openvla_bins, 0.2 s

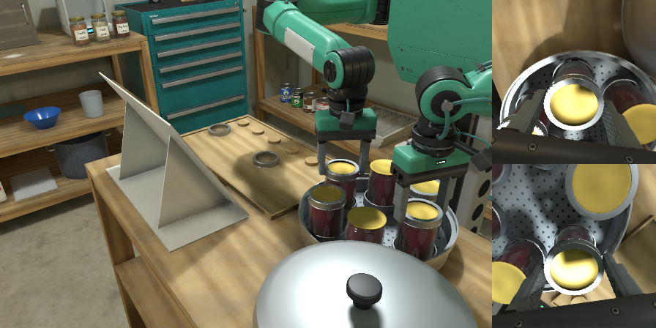R 197 7 850, 5 87 49, -100 3 4, 71. L 301 79 710, 5 87 49, -97 17 -19, 71. Base. Camera 1326, -5 -87 -49

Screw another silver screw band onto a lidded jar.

128 129 129 131 185 160 145 128 129 128 132 185 160 144 128 128 128
